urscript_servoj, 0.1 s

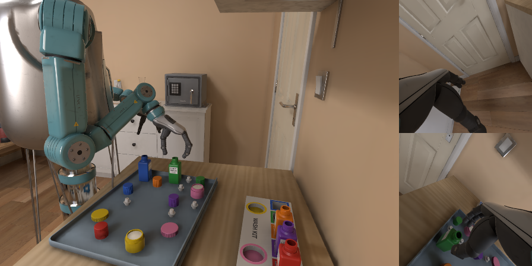R joints -5 8 -33 131 -34 -102 56, 330 -170 118, 0 0 -100, 82 -57 0, 57, tips 15 11 124, 21 83 126, 4 83 125. L joints -25 52 -4 117 21 -44 35, 336 368 44, 0 0 -100, -100 0 0, 96, tips 15 12 123, 21 -106 124, 4 -106 125. Torso joints 382. Base. Camera 111 -915 419, 37 89 -28, 93 -38 2
servoj([-0.0858, 0.1333, -0.5689, 2.2942, -0.5869, -1.7779, 0.9766]) # right
rq_move(103) # right
set_thumb([0.015, 0.011, 0.124]) # right
set_index([0.021, 0.083, 0.126]) # right
set_middle([0.004, 0.083, 0.125]) # right
servoj([-0.4300, 0.8993, -0.0742, 2.0464, 0.3667, -0.7760, 0.6072]) # left
rq_move(0) # left
set_thumb([0.015, 0.012, 0.123]) # left
set_index([0.021, -0.106, 0.124]) # left
set_middle([0.004, -0.106, 0.125]) # left
set_torso([0.382])
set_base([0.000, 0.000, 0.0000])

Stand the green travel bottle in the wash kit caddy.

servoj([-0.1015, 0.1455, -0.5638, 2.2761, -0.5765, -1.7413, 0.9908]) # right
rq_move(122) # right
set_thumb([0.015, 0.016, 0.124]) # right
set_index([0.021, 0.078, 0.126]) # right
set_middle([0.004, 0.078, 0.125]) # right
servoj([-0.4303, 0.8989, -0.0740, 2.0473, 0.3659, -0.7767, 0.6075]) # left
set_base([0.000, 0.000, 0.0002])
